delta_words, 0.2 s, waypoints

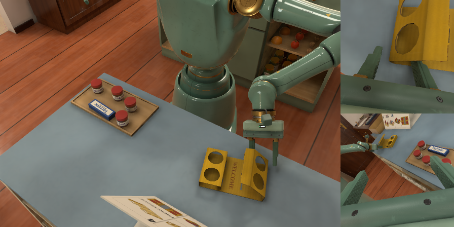R -269 474 1028, 39 34 -85, -89 36 -27, 110. L 249 760 490, 0 73 -68, -92 27 29, 52. Base. Camera 1568, -3 74 67, 100 4 0

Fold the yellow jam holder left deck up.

R right 0 L right 8 up 7 away 14 tipaway 2 tipleft 4 open 1 B500500500
